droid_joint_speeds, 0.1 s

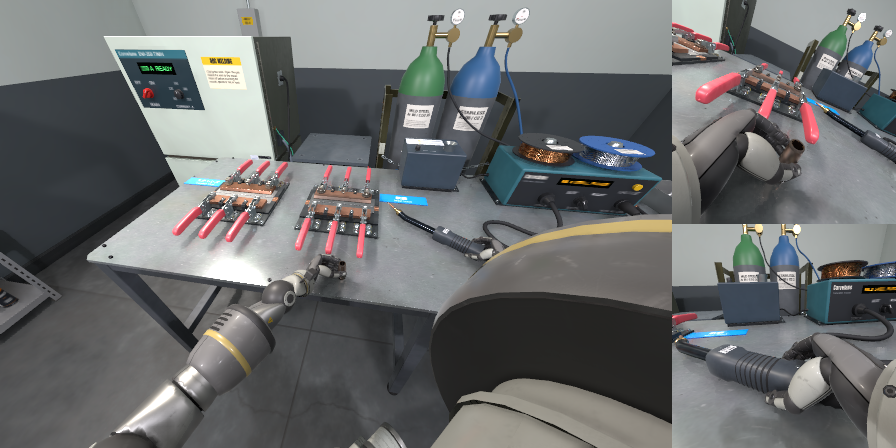R joints -35 42 37 84 6 0 104, 344 -684 22, 75 5 -66, 29 -92 25, 34, tips 13 16 104, 18 64 105, 4 61 105, -11 58 102, -23 58 92. L joints 54 -1 -74 68 -113 15 -136, 513 -296 40, -34 -84 -42, -93 38 0, 19, tips 13 -21 105, 18 -52 106, 3 -53 106, -11 -50 102, -23 -54 92. Torso joints 232. Head -36 40. Camera 192 -50 541, 62 -45 -64, -58 -81 0

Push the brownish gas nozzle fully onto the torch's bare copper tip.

[0.00, 0.00, 0.00, 0.00, 0.00, 0.00, 0.00, 0.76, 0.000, 0.000, 0.000, 0.000, 0.000, 0.000, 0.000, 0.000, 0.000, 0.000, 0.000, 0.000, 0.000, 0.000, 0.000, 0.00, 0.00, 0.00, 0.00, 0.00, 0.00, 0.00, 0.99, 0.010, -0.108, -0.071, -0.001, 0.056, -0.029, 0.002, 0.030, -0.023, 0.000, 0.000, 0.000, 0.000, 0.000, 0.000, 0.000, 0.00, 0.00]
